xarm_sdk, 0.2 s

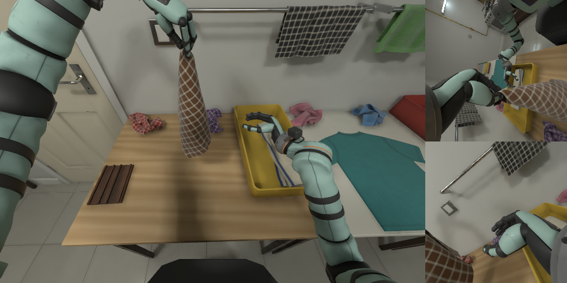R 519 -112 240, 37 92 -15, 93 -38 -1, 33, tips 13 17 105, 18 62 106, 3 62 105. L 532 58 438, 32 -19 -93, 46 89 -3, 0, tips 14 -40 103, 19 -45 106, 4 -34 104. Base. Head 0 40. Camera 148 0 558, 67 0 -74, 0 -100 0
right.set_servo_cartesian([519.3, -111.6, 239.7, -177.5, -81.6, 65.3])
right.set_gripper_position(349)
right.move_thumb(12.6, 16.5, 104.6)
right.move_index(17.8, 62.1, 105.5)
right.move_middle(3.4, 62.3, 105.4)
left.set_servo_cartesian([531.6, 58.4, 438.0, -178.3, 21.7, 153.2])
left.set_gripper_position(0)
left.move_thumb(14.2, -40.1, 102.7)
left.move_index(18.7, -45.0, 106.4)
left.move_middle(3.8, -34.4, 103.6)
base.move(0.0, 0.0, 0.0)
head.move(-0.1, 40.2)

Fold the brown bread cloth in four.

right.set_servo_cartesian([519.3, -113.2, 235.2, -179.8, -83.4, 68.1])
right.set_gripper_position(351)
right.move_thumb(12.7, 16.4, 104.6)
right.move_index(17.8, 61.4, 105.5)
right.move_middle(3.4, 61.5, 105.4)
left.set_servo_cartesian([528.4, 53.5, 438.5, -178.3, 24.2, 149.2])
left.set_gripper_position(1)
left.move_thumb(17.1, -67.7, 85.2)
left.move_index(14.9, -18.1, 91.6)
left.move_middle(5.2, -26.7, 97.4)
base.move(0.0, 0.1, 0.0)
